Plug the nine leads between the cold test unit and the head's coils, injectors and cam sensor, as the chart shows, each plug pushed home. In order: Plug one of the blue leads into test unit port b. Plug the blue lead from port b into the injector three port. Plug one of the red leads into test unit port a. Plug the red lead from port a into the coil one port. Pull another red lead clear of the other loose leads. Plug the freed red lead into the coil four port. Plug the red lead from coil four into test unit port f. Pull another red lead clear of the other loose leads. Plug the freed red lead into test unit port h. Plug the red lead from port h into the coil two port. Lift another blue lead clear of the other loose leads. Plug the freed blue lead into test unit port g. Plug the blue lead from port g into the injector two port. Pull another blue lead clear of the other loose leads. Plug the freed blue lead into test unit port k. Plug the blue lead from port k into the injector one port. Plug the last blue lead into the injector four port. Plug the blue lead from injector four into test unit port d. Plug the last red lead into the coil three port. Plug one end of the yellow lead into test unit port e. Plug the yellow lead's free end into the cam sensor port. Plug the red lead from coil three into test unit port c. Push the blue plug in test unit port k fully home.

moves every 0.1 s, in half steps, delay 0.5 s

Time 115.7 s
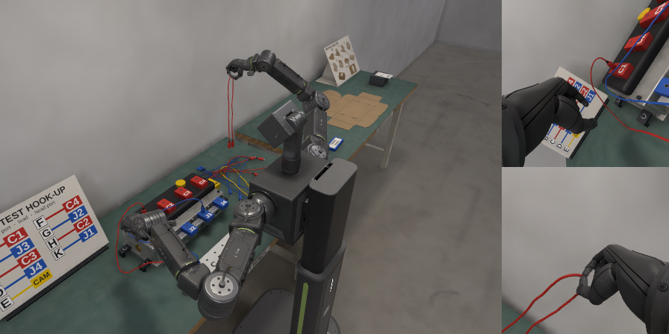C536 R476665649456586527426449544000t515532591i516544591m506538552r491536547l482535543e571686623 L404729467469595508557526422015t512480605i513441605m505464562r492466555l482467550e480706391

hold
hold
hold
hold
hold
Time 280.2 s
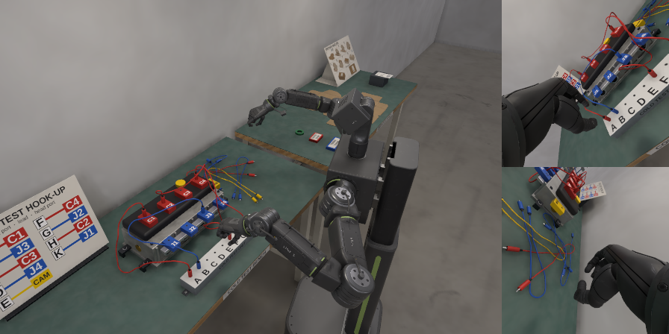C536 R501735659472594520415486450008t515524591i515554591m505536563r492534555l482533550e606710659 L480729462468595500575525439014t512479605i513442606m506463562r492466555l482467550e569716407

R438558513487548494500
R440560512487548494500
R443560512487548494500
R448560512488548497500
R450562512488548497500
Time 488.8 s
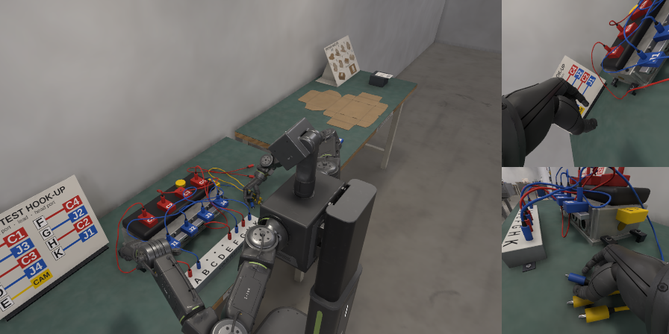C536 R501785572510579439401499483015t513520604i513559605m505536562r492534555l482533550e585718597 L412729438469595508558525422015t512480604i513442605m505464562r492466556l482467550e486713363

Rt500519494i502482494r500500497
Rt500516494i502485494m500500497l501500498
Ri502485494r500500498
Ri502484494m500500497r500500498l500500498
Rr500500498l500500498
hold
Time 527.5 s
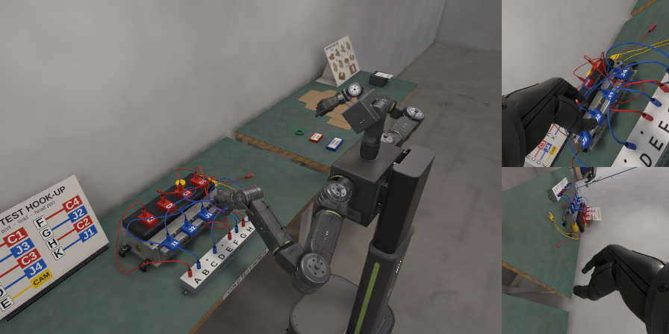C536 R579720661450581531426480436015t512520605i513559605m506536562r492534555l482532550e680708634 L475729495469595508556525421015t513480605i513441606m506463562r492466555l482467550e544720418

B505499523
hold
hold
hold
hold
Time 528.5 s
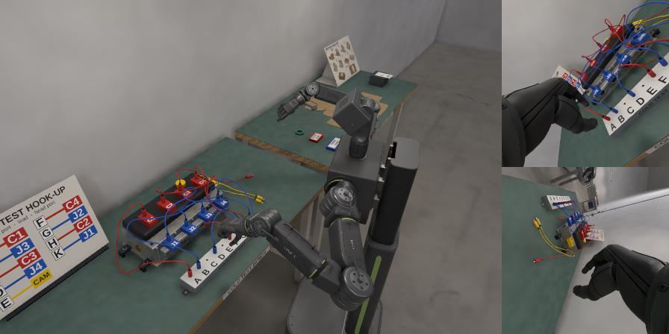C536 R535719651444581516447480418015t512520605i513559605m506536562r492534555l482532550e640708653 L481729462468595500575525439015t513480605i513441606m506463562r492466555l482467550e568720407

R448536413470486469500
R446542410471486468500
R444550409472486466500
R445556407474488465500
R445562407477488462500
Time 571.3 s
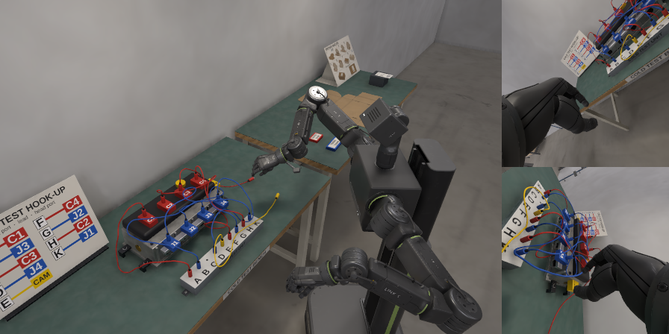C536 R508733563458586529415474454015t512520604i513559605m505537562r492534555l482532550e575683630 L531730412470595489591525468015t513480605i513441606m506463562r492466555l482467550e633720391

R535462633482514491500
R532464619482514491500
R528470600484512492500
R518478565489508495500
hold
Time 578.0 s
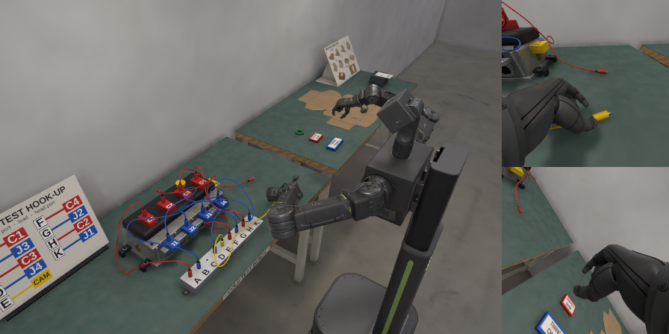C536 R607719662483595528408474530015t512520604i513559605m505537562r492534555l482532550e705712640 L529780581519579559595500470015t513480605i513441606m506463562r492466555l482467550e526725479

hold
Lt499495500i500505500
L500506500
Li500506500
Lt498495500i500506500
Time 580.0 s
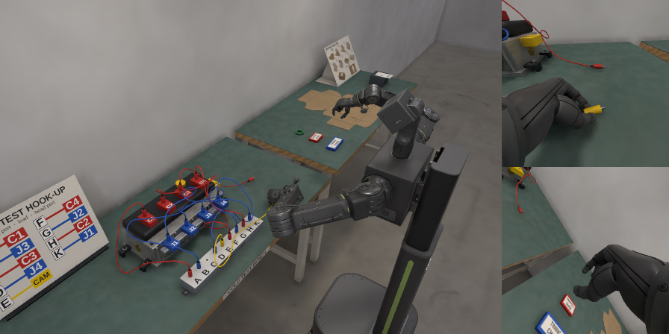C536 R607719662483595528408474530015t512520604i513559605m505537562r492534555l482532550e705712640 L530785584518579559595501470002t514471604i514450606m506463558r492466552l483467547e527728482

L502488497
L502470497
L501448498t501481492i504521491m500499499r499499499l500499499
L502440497t500487496i502514495
L501444498t500490497i502512496
L501458498r500499499l500499499
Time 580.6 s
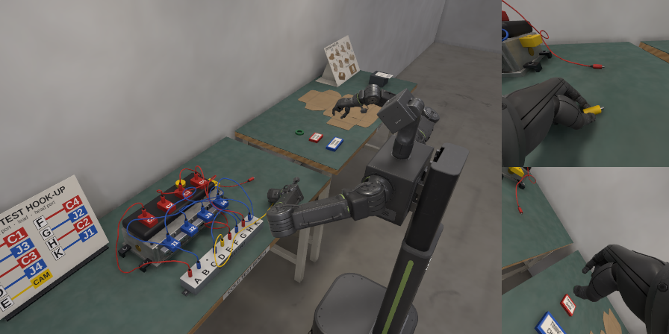C536 R607719662483595528408474530015t512520604i513559605m505537562r492534555l482532550e705712640 L530785584518579559595500470002t514471604i513450606m506463554r492466548l483467544e527728482

L501476498e497482501
L501488498
hold
hold
hold
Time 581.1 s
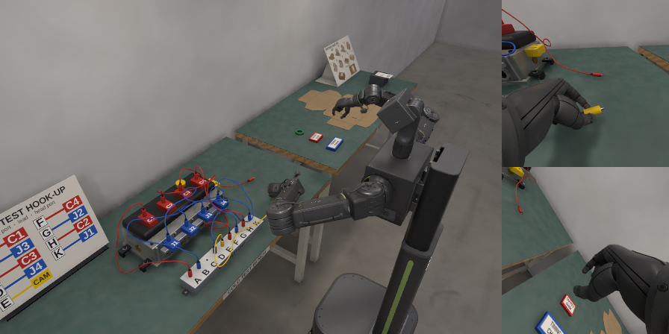C536 R607719662483595528408474530015t512520604i513559605m505537562r492534555l482532550e705712640 L530776584518579559595500470003t513472605i513450606m506462553r491465548l482466543e526724480

L500478500
L501452503
L501422506498500503500
L503404507495502508500t501488496l500499500e494442510
L505400508493502512500e493436515
L503406507490504515500
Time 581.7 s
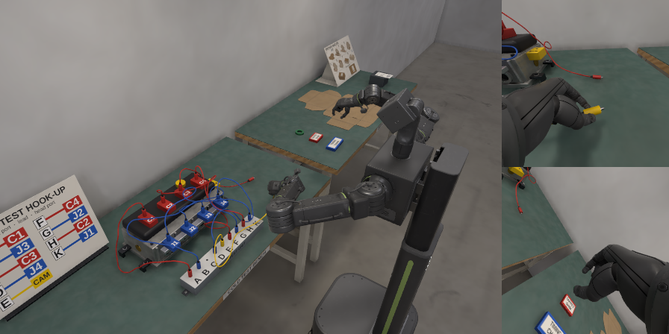C536 R607719662483595528408474530015t512520604i513559605m505537562r492534555l482532550e705712640 L530774584518579559595500470004t513472605i513450606m506462553r492464547l482465543e525721480

L503414507489504517500
L501414506488504519500
L499398509485506524500e503432525
L494378513480508532500e508414533
L487368513475508536500e516394536
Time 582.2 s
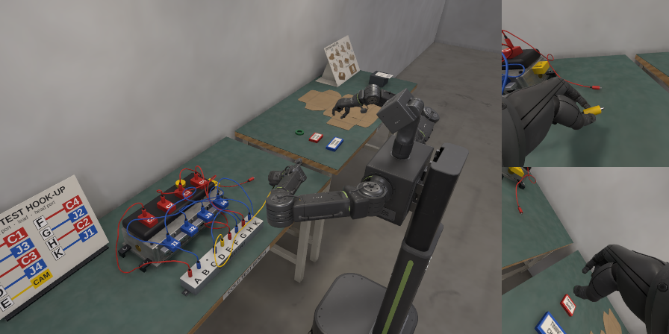C536 R607719662483595528408474530015t512520604i513559605m505537562r492534555l482532550e705712640 L530760585516581557595503469003t513472605i513450606m506462553r492464547l482465543e525713481

L484370514471508536500e529372537
L477376514469508535500e540368534
L473382514468508537500e550368533
L468386513466508535500t502489497e554384534
L464392513466506533500t502487496i502513495e559394534
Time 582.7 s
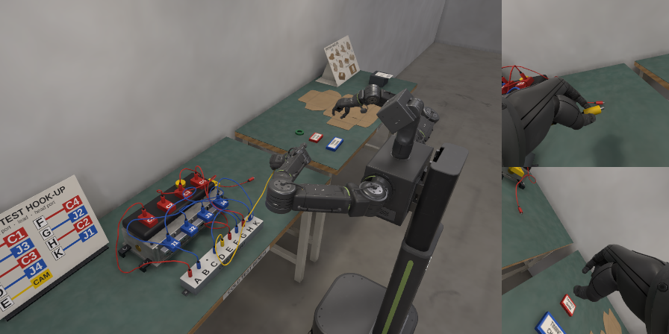C536 R607719662483595528408474530015t512520604i513559605m505537562r492534555l482532550e705712640 L529737587503588547592516464003t513472605i513450606m506462553r492464547l482465543e525696487

L458398511464506532500t502485495i503515494e553416536
L451404510462506531500t502483494i503517494e554428538
L443412509462504531500t501480492i503519492e549440542
L434422508461504528500t501478491i503521491e542456545
L420438507460504527500t502477490i501523489
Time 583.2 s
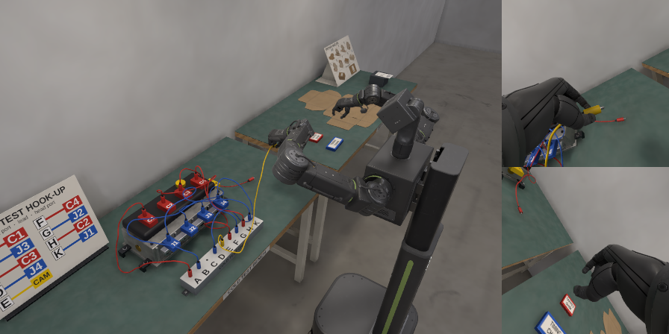C536 R607719662483595528408474530015t512520604i513559605m505537562r492534555l482532550e705712640 L524716590484594529585529455003t513472605i513450606m506462553r492464547l482465543e532675492

L411456503459504524500t505478491i498524488
L401482500457504523500t508478491i501524489
L394504496457504523500i503523489
L391526493456504522500
L390542491457504520500
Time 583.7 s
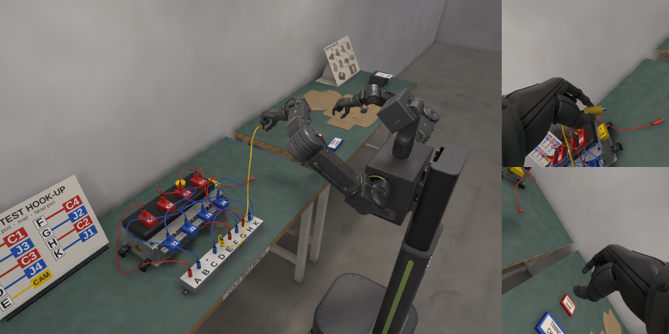C536 R607719662483595528408474530015t512520604i513559605m505537562r492534555l482532550e705712640 L511695592463593503575532442002t511470604i518451606m506462553r492464547l482465543e544659502

L391560489454504516500t500477490i504522490
L394572486456502515500
L409574483461502513500
L428572483468502510500t497477490
L441568485474502507500e479560527
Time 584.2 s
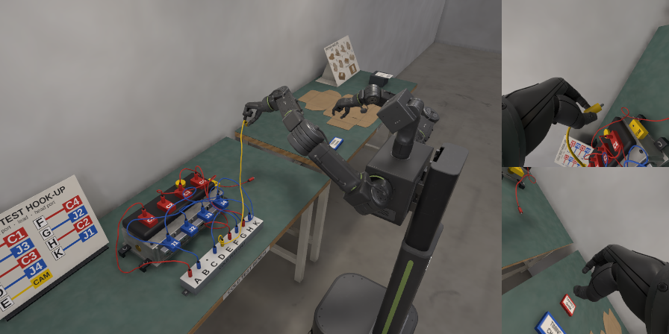C536 R607719662483595528408474530015t512520604i513559605m505537562r492534555l482532550e705712640 L493692592450584480569525432003t517471605i513451606m506462553r492464547l482465543e544662510

L450568485478502505500e475566522
L456570484483500504500e474566515
L459572482488500504500t497481492i503520491
L464574482491500504500t498483493i503518492
L467574482t497490497i501512496m500500499
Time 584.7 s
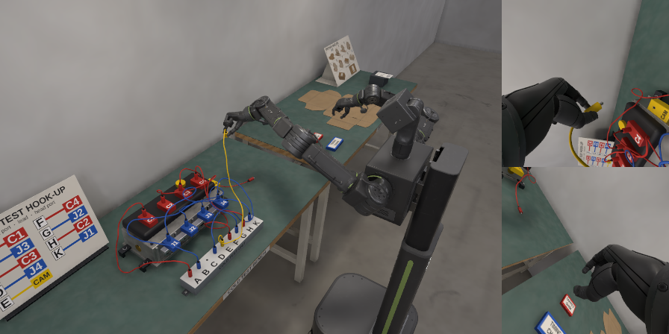C536 R607719662483595528408474530015t512520604i513559605m505537562r492534555l482532550e705712640 L472704590442570458566511426002t518471604i514451606m506462553r492464547l482465543e541672520

L471574482494500501500t499489497
L473574483t503489497
L476574482
L477574484
L479586480
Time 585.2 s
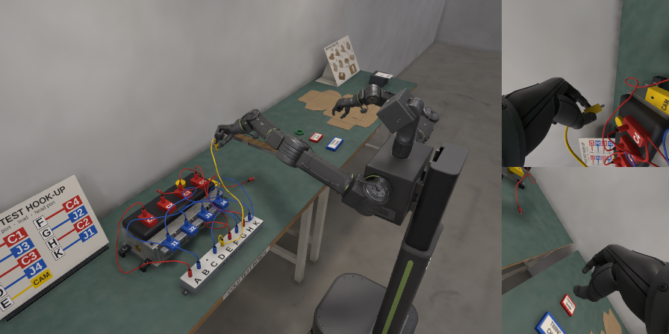C536 R607719662483595528408474530015t512520604i513559605m505537562r492534555l482532550e706712640 L462720587440562450566503425002t513471604i518451606m506462553r492464547l482465543e535686523

L484596481
L486594482
L491580485
L496550488
L500524493
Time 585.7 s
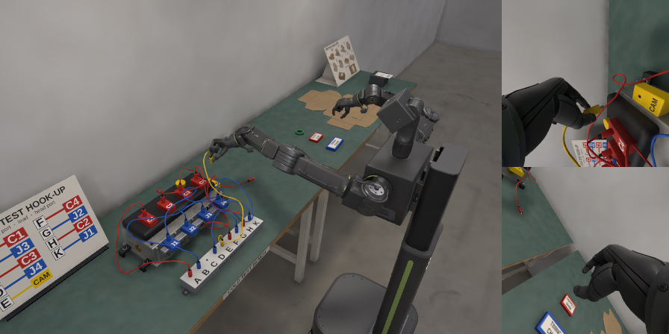C536 R607719662483595528408474530015t512520604i513559605m505537562r492534555l482532550e706712640 L457734584440561448566502425003t514472605i513450606m506462552r492464547l482465543e533693524

hold
hold
hold
L503504502496500502500
L505510508490500505500
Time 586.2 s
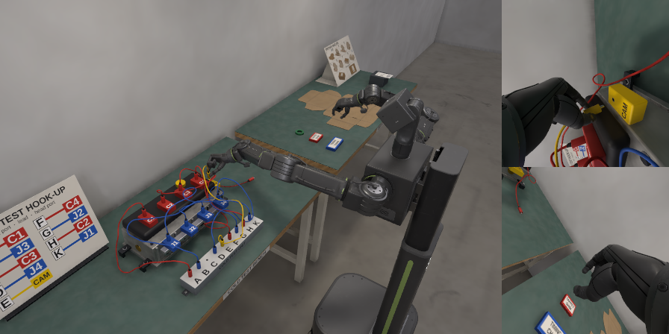C536 R607719662483595528408474530015t512520604i513559605m505537562r492534555l482532550e706712640 L454751582440561448566502425003t514472605i513450606m506462552r492464547l482465543e532702523

L508514514484500507500
L508514514482500506500
L508510510e512526526
L505504503493500503500
hold
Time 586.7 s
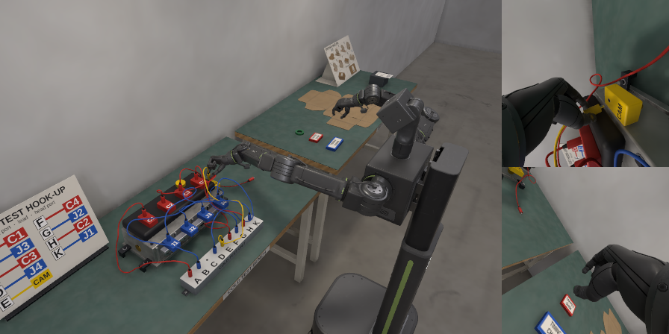C536 R607719662483595528408474530015t512520604i513559605m505537562r492534555l482532550e706712640 L454752582439560448566501425003t514472605i513450606m506462552r492464547l482465543e532703524

hold
hold
hold
hold
L498496496
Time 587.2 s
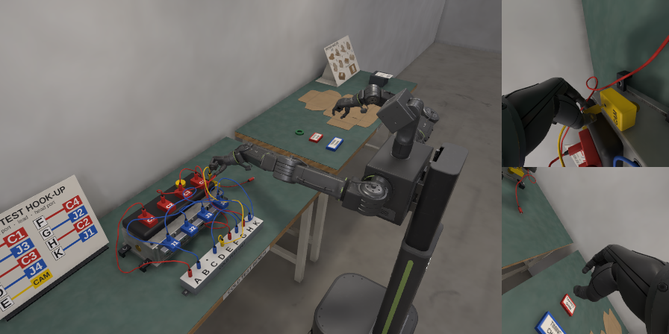C536 R607719662483595528408474530015t512520604i513559605m505537562r492534555l482532550e705712640 L455755584437553443566497425003t514472605i513450606m506462552r492464547l482465543e534707529

L496494495
L496498495e500514500
L498504496498500499500e500520500
L500508496
L500508496
L500508496502500501500
L500508496
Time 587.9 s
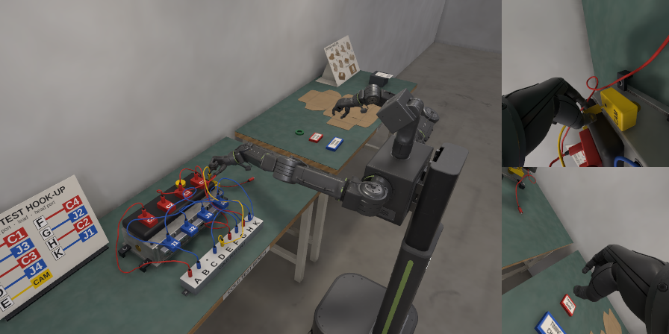C536 R607719662483595528408474530015t512520604i513559605m505537562r492534555l482532550e705712640 L455754584437553443566497425003t514472605i513450606m506462552r492464547l482465543e534708529

L502508497
L504508498502502501500
Lt501486495i503514495m500500501
Lt501484494i503517494
Lt502482493i503519492
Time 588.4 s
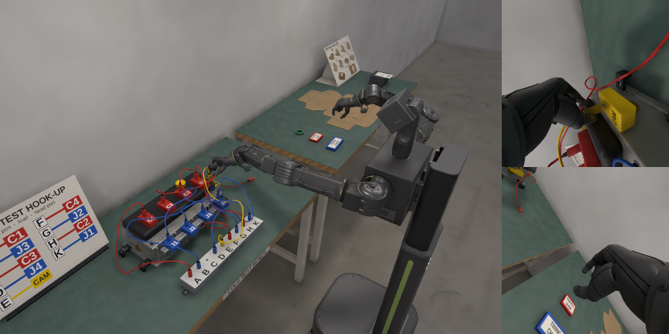C536 R607719662483595528408474530015t512520604i513559605m505537562r492534555l482532550e705712640 L454755584438553442566496425003t514472605i513450606m506462552r492464547l482465543e534710529

Lt502480492i503521491
Lt503479491i504523489
Lt504478491i505524489
L500506496t505473487i505529485
L500510496502500501500t504472486i505530484
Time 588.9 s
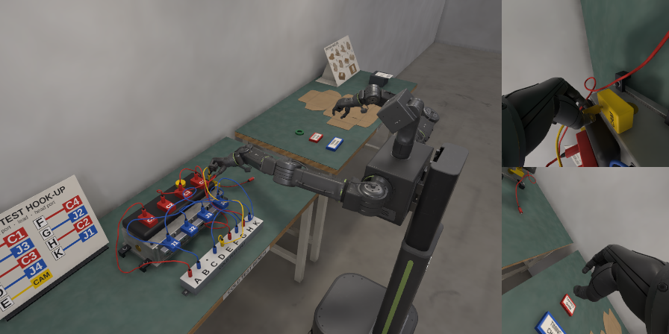C536 R607719662482595528408474530015t512520604i513559605m505537562r492534555l482532550e705712640 L454756584437553443566498425003t513471604i514450606m506462553r492464547l482465543e534710529

L500512496
L500514496t505472486i506530484
L501516494502500501500
L500516493
hold
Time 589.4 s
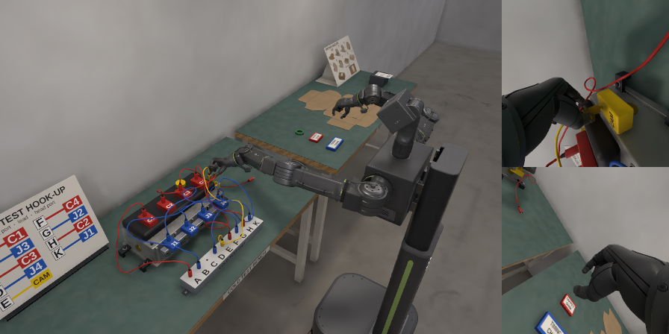C536 R607719662483595528408474530015t512520604i513559605m505537562r492534555l482532550e705712640 L454756584437553444566498424002t513470604i513450606m506462553r492464547l482465543e534711529

L499514494
L499514497
L501516498
L502516497501500498500t508473487
L503516495
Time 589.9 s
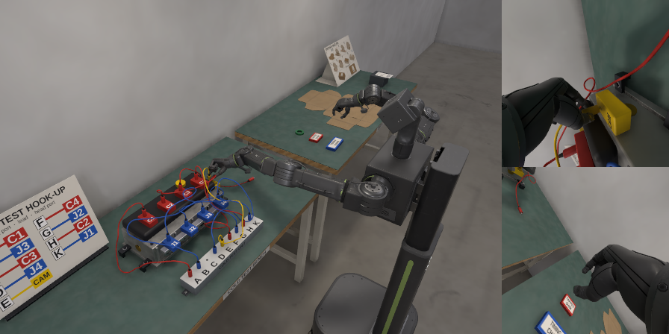C536 R607719662482595528408474530015t512520604i513559605m505537562r492534555l482532550e705712640 L454757584436552444566500424001t511470604i513450606m506462553r492464547l482465543e534711528

L503516492
L501512491
hold
L500512493
L499512494t509473486
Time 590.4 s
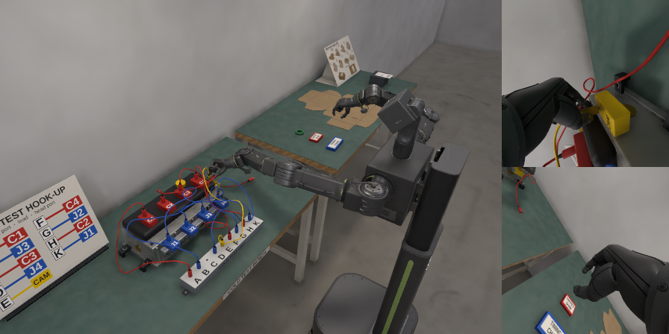C536 R607719662482595528408474530015t512520604i513559605m505537562r492534555l482532550e705712640 L454758584435552444566500424001t510469604i513449606m506462553r492464547l482465543e534712529

hold
hold
hold
L499514494
hold
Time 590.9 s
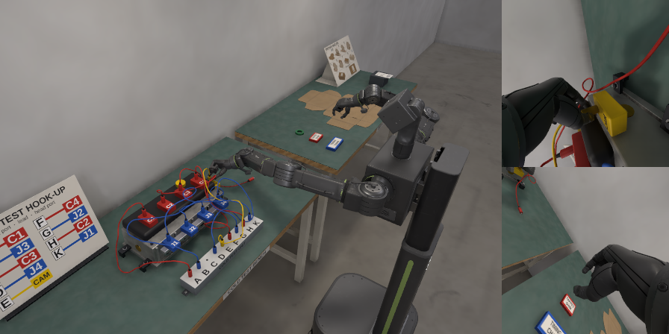C536 R607719662482594528408474530015t512520604i513559605m505537562r492534555l482532550e705712640 L455759584435552445565501424001t512469604i513449606m506462553r492464547l482465543e533712528

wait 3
L498514496
L499516497
hold
L502516497
L503516495501500498500
L501516494t505473487
L501516491
L500514493
L499514494
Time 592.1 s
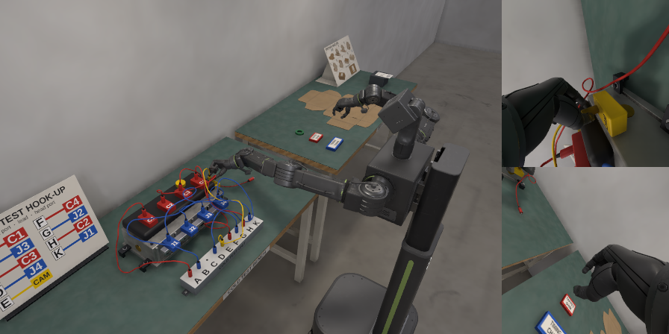C536 R608719662482594528408474530015t512520604i513559605m505537562r492534555l482532550e705712640 L455759584435552445566501424002t512470604i513450606m506462553r492464547l482465543e534713529

hold
hold
hold
L500510496t505479491i505524489
L500506496500500500500t502493498i502509498
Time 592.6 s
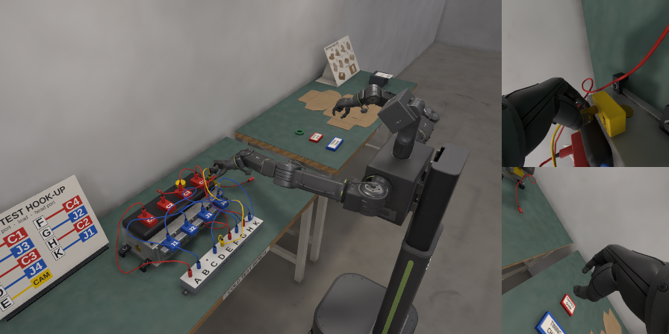C536 R607719662482595528408474530015t512520604i513559605m505537562r492534555l482532550e705712640 L455759584435552445565502424001t509469603i513449606m506462553r492464547l482465543e533712528

L500502496t500501500i500499500
L500498496t500501500i500499500
L500494496t501502500i500499500
L504490498t501502500i500498500
L513480506t501505500i499495499m500500501r500501501l500501501
L523470516t502508500i500494499m500499503
L532462525i500496499m500501504r500501505l500502504
L537458528503500499500t502504501m499502507r500501504l500501503
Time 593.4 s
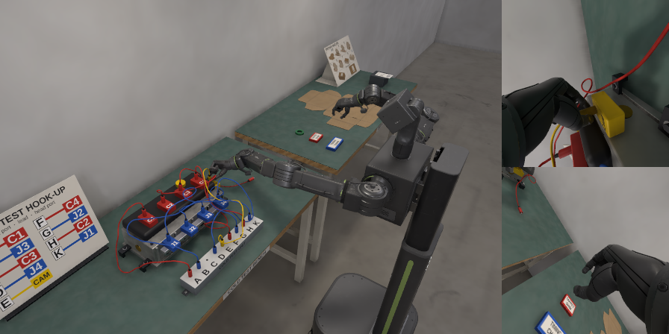C536 R607719662483595528408474530015t512520604i513559605m505537562r492534555l482532550e705712640 L455760584435552445565502424005t509471604i513447606m506462553r492464547l482465543e533712527

L536458525514504497500l501501505
L534464521528508494500m500501504r500502503e488464474
L532474517537510490500i500501500m500500502r500501503l501500503
L531482515541512488500r500500502
L531488515543512484500r500500501l500500501
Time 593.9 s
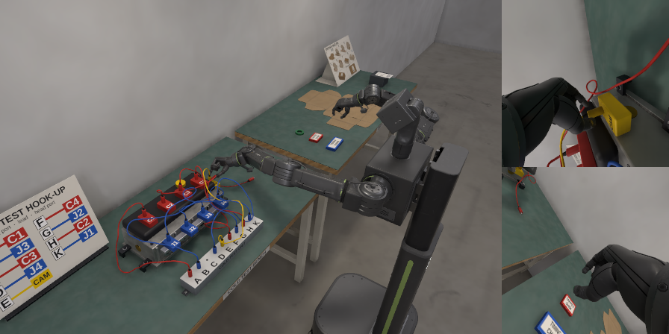C536 R607719662483595528408474530015t512520604i513559605m505537562r492534555l482532550e705712640 L457755586435552445565502424015t511479604i513441605m506462556r492465549l481466544e533709528

L533494516544512483500m500500501r500500501
L533498516543512480500
L531502515542510479500t501500500r500499501
L531506515539510475500e488508462
L531510515539510472500e490510468
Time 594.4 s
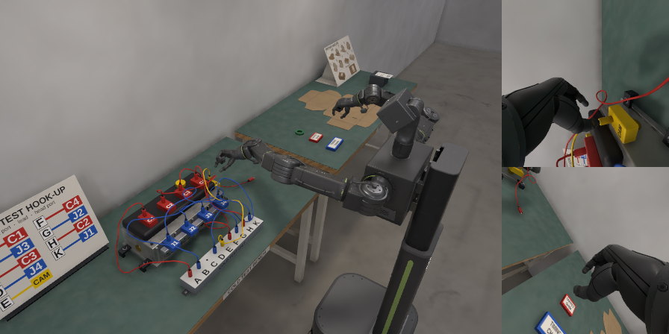C536 R607719662483595528408474530015t512520604i513559605m505537562r492534555l482532550e706712640 L465749592436566461561514422015t512480605i513441605m505464562r492467554l482467550e530702520

L531512515537510471500
L531514515538510469500
L531518515536508468500
L531520515533508466500
L530524516531508465500
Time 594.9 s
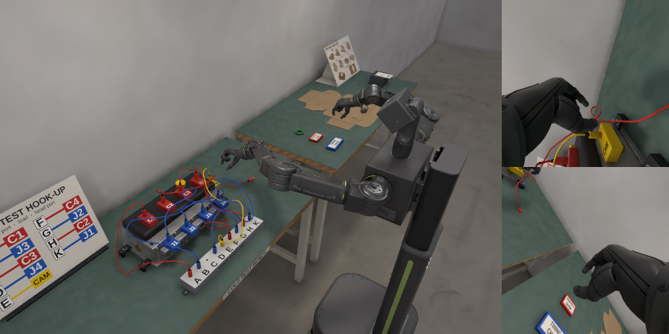C536 R607719662483595528408474530015t512520604i513559605m505537562r492534555l482532550e706712640 L471749596443581484559526423015t512480605i513441605m505464562r492466555l482467550e527703513

L530526516528508463500
L528530515527506460500
L528532515525506459500e499522497
L527534517524506458500
L527536517520506456500
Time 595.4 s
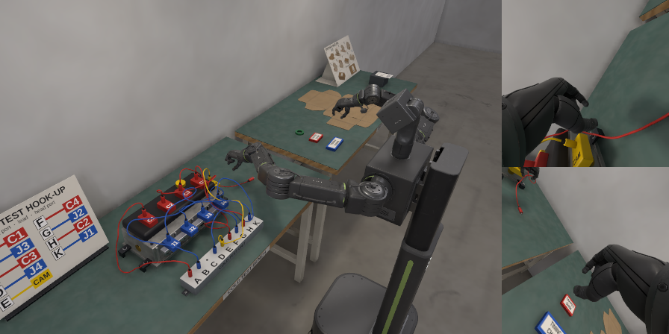C536 R607719662483595528408474530015t512520604i513559605m505537562r492534555l482532550e705712640 L479754601465593511561532427015t513480605i513441605m505464562r492466555l482467550e525708506

L527538517518504457500
L525540516516504456500
L523542516511502455500
L521546515510502454500
L519546514507502455500
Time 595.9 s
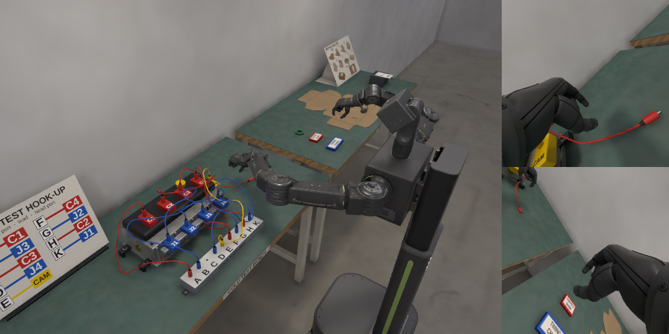C536 R607719662483595528408474530015t512520604i513559605m505537562r492534555l482532550e706712640 L485760605490596528566527430015t513480605i513441605m505464562r492466555l482467550e525712505

L514544511505502461500
L512532507504500472500
hold
hold
hold
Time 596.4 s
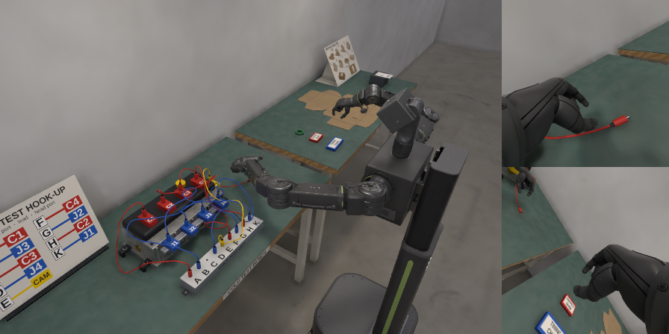C536 R607719662483595528408474530015t512520604i513559605m505537562r492534555l482532550e706712640 L491769610523590537571510430015t513480605i513441605m505464562r492466555l482467550e527721510

hold
L507510504504502498500
L514520511506504494500
L522534518511506490500
L525540520512506489500
